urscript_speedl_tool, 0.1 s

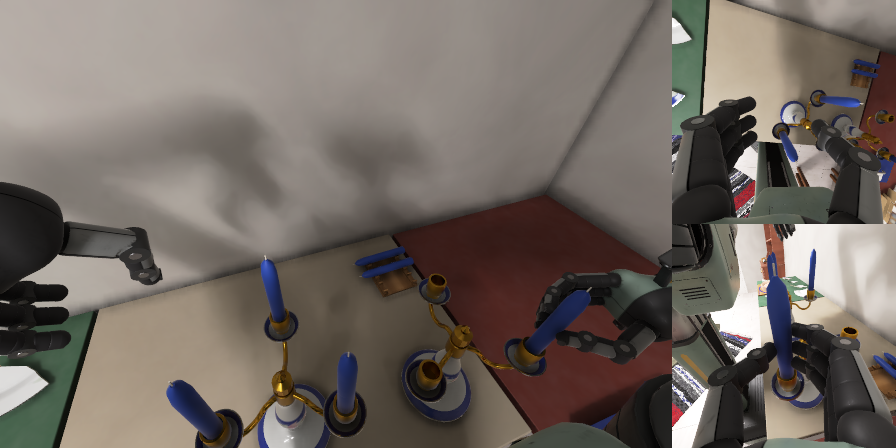R 294 352 201, -96 21 -16, -16 1 99, 14, tips 0 -16 144, 23 15 146, 0 15 146, -23 14 146. L -215 219 157, 1 94 34, 89 -17 42, 64, tips 0 42 145, 23 -40 147, 0 -40 147, -23 -40 147. Base. Camera 620, 0 66 75, 100 0 0

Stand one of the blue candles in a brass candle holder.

speedl(in_tool([0.000, 0.000, 0.000, 0.05, 0.01, 0.00]), a=5) # right
rq_move(254) # right
set_thumb([0.000, -0.131, 0.070]) # right
set_index([0.000, 0.080, 0.035]) # right
set_middle([0.000, 0.084, 0.035]) # right
set_ring([0.000, 0.074, 0.034]) # right
speedl(in_tool([0.000, 0.000, 0.000, 0.00, 0.00, 0.00]), a=5) # left
rq_move(125) # left
set_thumb([0.000, 0.000, 0.000]) # left
set_index([0.000, 0.000, 0.000]) # left
set_middle([0.000, 0.000, 0.000]) # left
set_ring([0.000, 0.000, 0.000]) # left
set_base([0.000, 0.000, 0.00])
